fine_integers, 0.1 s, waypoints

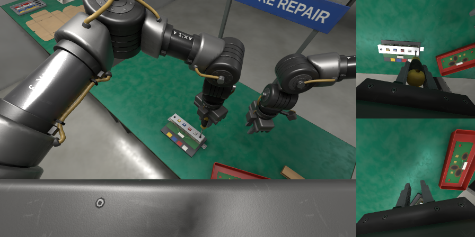R 397 -299 963, 0 0 -100, -100 0 0, 26. L 405 -108 1011, 0 0 -100, -79 -62 0, 31. Base. Head 0 60. Camera 117 0 1527, 50 0 -87, 0 -100 0
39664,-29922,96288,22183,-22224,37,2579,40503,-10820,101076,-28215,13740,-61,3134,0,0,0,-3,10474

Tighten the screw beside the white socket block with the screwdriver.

39628,-29908,96214,22084,-22383,-45,2579,40497,-10777,101070,-31242,2979,-30,0,35,0,7,105,10426
